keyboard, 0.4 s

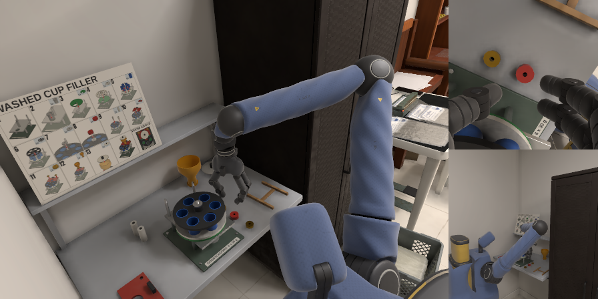R -45 725 825, 1 100 0, 91 -1 -40, 42, tips 0 -36 176, 15 28 178, -15 28 178. Base. Camera 838, -5 54 84, 100 10 0

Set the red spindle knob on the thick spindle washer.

> f3 x3 thumb 0 2 0
